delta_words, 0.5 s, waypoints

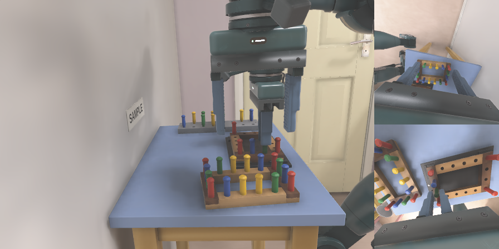R 150 202 541, 0 100 0, 7 0 100, 16. L 84 110 351, 0 100 -1, -100 0 7, 80. Base. Camera 1001, -2 29 96, 100 7 0

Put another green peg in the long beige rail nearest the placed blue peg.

R left 3 up 20 away 15 tipaway 0 open 6 L right 1 away 1 tipaway 0 B499500500
